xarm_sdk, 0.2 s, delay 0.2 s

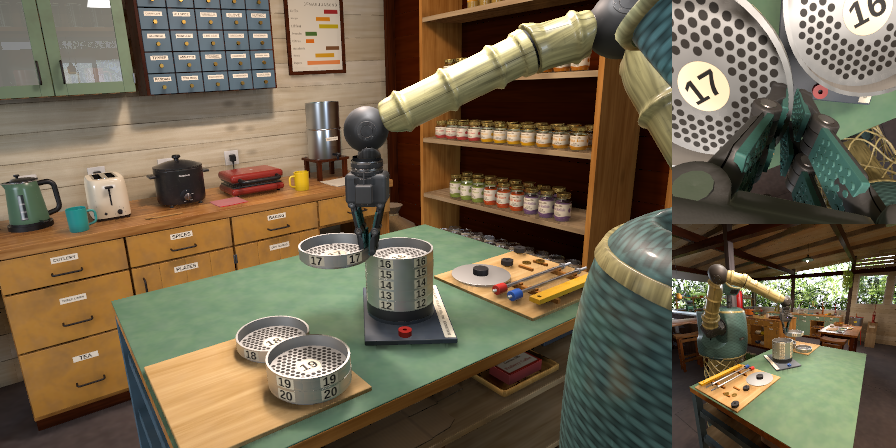R 660 39 210, 1 1 -100, -71 -71 -1, 6. Camera -139 583 529, 83 -49 -27, -52 -85 -6
arm.set_servo_cartesian([660.1, 39.0, 209.6, -179.3, 0.3, -44.9])
arm.set_gripper_position(46)

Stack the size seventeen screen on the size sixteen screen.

arm.set_servo_cartesian([651.6, -60.6, 224.4, -179.2, 0.3, -45.0])
arm.set_gripper_position(2)
